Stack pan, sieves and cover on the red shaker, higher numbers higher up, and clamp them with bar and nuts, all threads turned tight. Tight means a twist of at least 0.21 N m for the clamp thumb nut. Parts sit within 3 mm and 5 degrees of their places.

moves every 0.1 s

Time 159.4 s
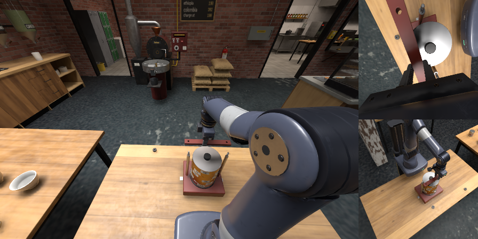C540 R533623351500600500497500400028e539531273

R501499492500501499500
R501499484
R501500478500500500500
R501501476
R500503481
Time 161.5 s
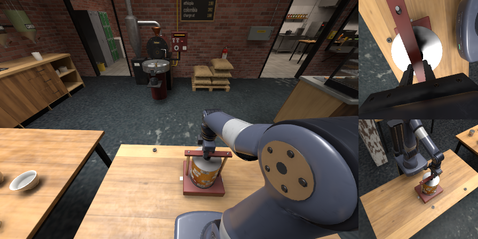C540 R533632340500600500497500400028e540530267

hold
R501499498
R500499497
R499499498
R498500500
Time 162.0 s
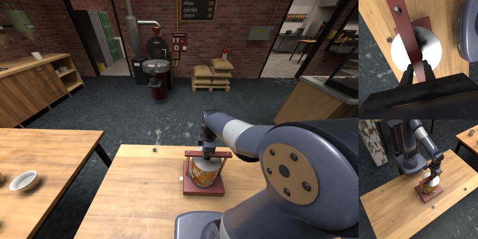C540 R533632339500600500497500400028e540530266

R499501500
R501502500
R502503500
R501503500
hold
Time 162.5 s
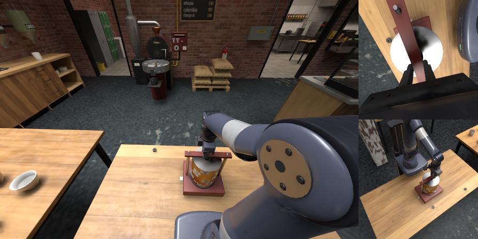C540 R533633340500600500497500400028e540530268

hold
R501501499500500500523
hold
hold
R500500500
hold
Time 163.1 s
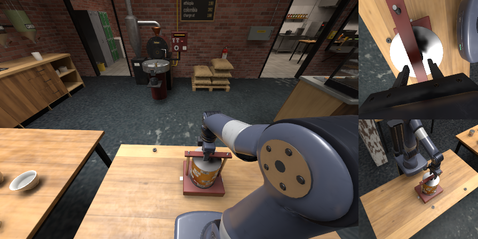C540 R533633339500600500497500400051e540530268

hold
hold
hold
R501488500
R500475500
R496468503500497500500
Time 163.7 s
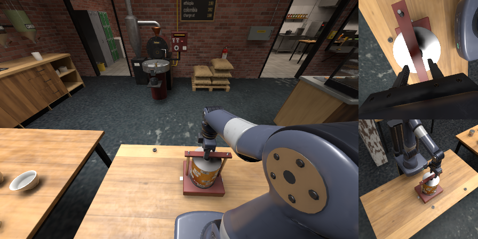C540 R533626340500600500497500400051e540530265

R492467507500492500504
R487472513500488500500
R482479517500483500500
R473493524499476500500
R464506530499470500500
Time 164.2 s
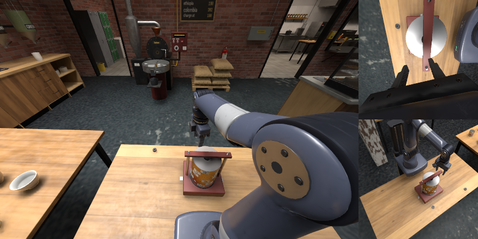C540 R522616349501600500530500405055e538530269

R458518534500466500500
R455525536500464501500
R454530536500463501500
R455532535501464501500
R456534533501464501500
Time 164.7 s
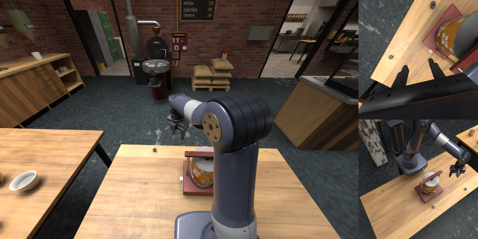C540 R497631368501600500584499446055e527538294

R457537532500464501500
R458539530500465501500
R458542529501465501500
R460545526501465501500
R463547523500466501500
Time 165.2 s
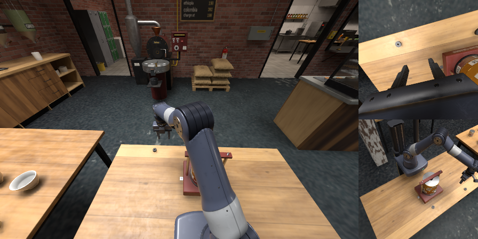C540 R474654384501600499600499509055e511556315

R464550521500466501500
R466553519501467501500
R470552516501470501500
R473551513501474501500
R480544510501480501500
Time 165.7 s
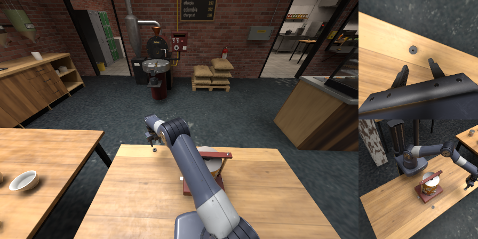C540 R456682393501600499579500561055e497582328

R487535507501486501500
R494522504501493501500
R498514501
hold
R501501499500500500500
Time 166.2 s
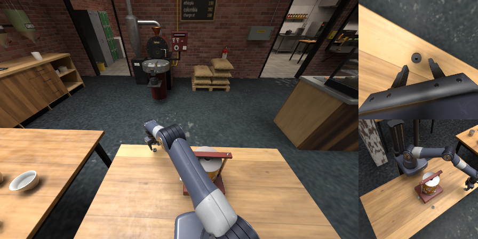C540 R454691395500600500573500568055e493593331

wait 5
R501498499
hold
hold
hold
R499506500
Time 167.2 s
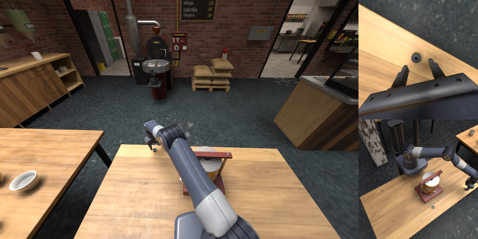C540 R454692395500600500573500568055e493593331

R496514500
R496520500
R498521500
R500516500500500501500
R501509499
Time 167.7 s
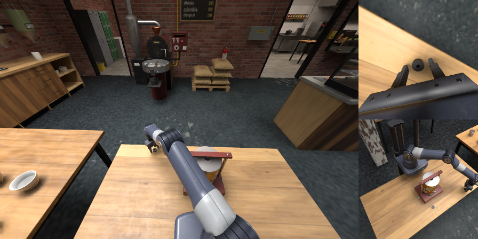C540 R452702395500600500573500568055e492601332

R501504499
hold
hold
hold
R501498499500500500460
R501498499500500500460
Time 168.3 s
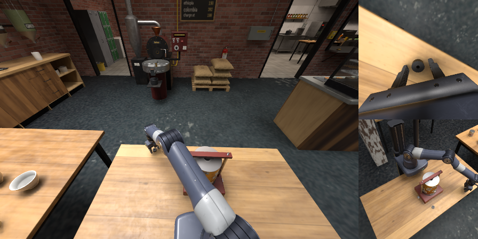C540 R452702395500600500573500568049e492602333

R501499499501500500460
R501499499501500500460
R500499499500500500464
hold
R501493499
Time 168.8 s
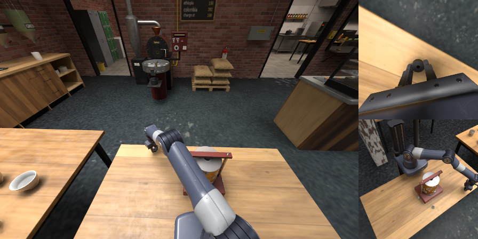C540 R452702395500600500573500568031e492602333

R501482500
R502470499500498500500
R505462495500494500500
R508456492500490500500
R512458489500486500500
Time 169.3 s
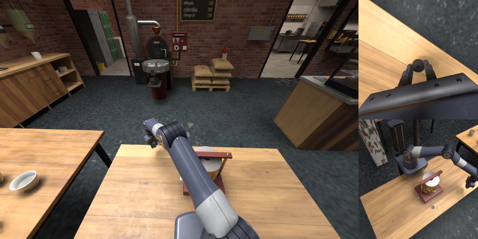C540 R454684393500600500565500576031e494588329

R517456484500480500500
R523453477499473500500
R528449472499467500500
R531450470500465500500
R532451470500464500500
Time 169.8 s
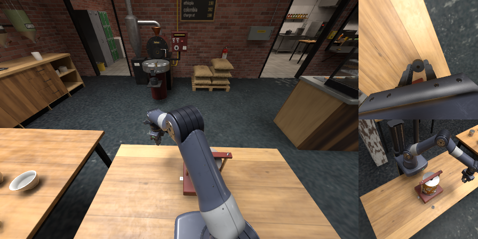C540 R468658380499600501514499599031e505561317

R533451469499463499500
R533452469499463499500
R534451468500462500500
R534453468500462500500
R535453467499461499500
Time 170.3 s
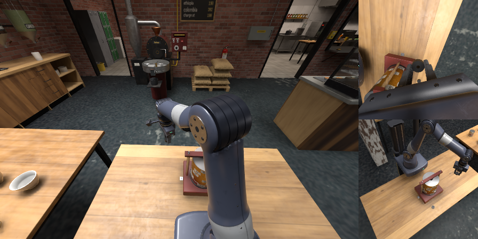C540 R486632363499600501446499584031e520540296

R535456468499462499500
R535458467500461500500
R534465467500462500500
R534471467499463500500
R531483470499467500500
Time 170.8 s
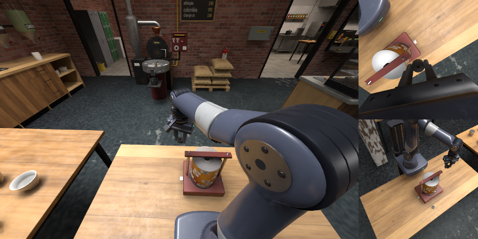C540 R504613345499600500404499528031e534531272

R527498473500472500500
R522511478500478499500
R517519482500483499500
R511520488500489500500
R506516494500494500500
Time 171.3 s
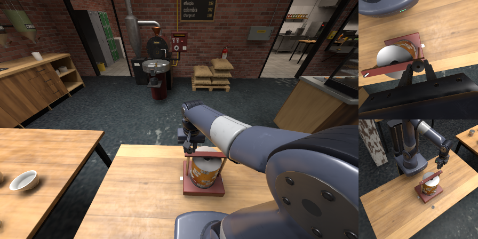C540 R513621336500600500400500495031e539530262

R502509498
R501503499
hold
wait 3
R500501501
hold
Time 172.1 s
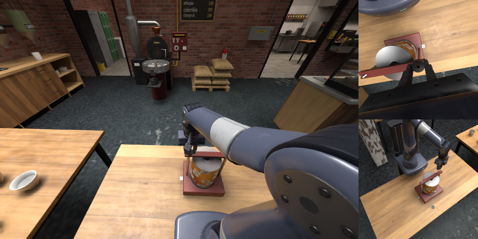C540 R513623335500600500400500494031e539530263

hold
hold
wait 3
R501501505
R500502510
R500503511
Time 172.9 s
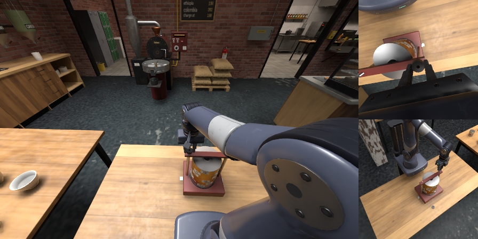C540 R513623338500600500400500494031e538530265

R500503508
R500504504
R500505501
R501505499
R501505499
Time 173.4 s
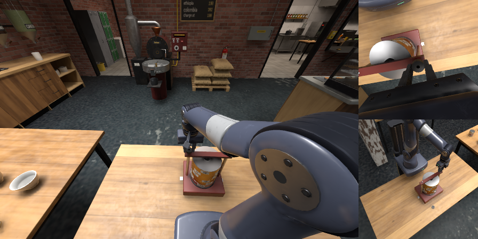C540 R513626340500600500400500494031e537530268

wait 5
R501500499
hold
hold
R501502498499500500500
R501505498
R501506498
